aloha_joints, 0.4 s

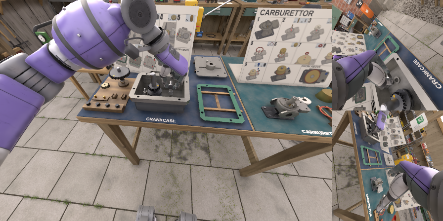R joints 80 137 -31 129 -47 46 137, 348 -386 242, 27 -32 -91, 76 65 0, 96, tips 15 -12 123, 21 106 124, 4 106 125, -13 107 122. L joints 111 34 -63 104 86 -82 -25, 511 35 97, 20 16 -97, -5 99 15, 6, tips 15 -32 124, 15 -61 126, 6 -44 65, -10 -39 61. Torso joints 341. Base. Camera 186 10 353, 63 8 -77, 13 -99 0
[1.931, 0.585, -1.100, 1.817, 1.494, -1.429, -0.429, 0.06, 0.015, -0.032, 0.124, 0.015, -0.061, 0.126, 0.006, -0.044, 0.065, -0.010, -0.039, 0.061, 1.401, 2.396, -0.549, 2.252, -0.828, 0.808, 2.398, 1.00, 0.015, -0.012, 0.123, 0.021, 0.106, 0.124, 0.004, 0.106, 0.125, -0.013, 0.107, 0.122, 0.341, 0.000, 0.000, 0.000]

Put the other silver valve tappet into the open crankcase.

[1.867, 0.607, -1.123, 1.861, 1.426, -1.373, -0.447, 0.00, 0.016, -0.042, 0.121, 0.017, -0.049, 0.123, 0.006, -0.044, 0.066, -0.010, -0.039, 0.061, 1.402, 2.396, -0.549, 2.252, -0.828, 0.808, 2.398, 1.00, 0.015, -0.012, 0.123, 0.021, 0.106, 0.124, 0.004, 0.106, 0.125, -0.013, 0.107, 0.122, 0.341, 0.000, 0.000, 0.000]
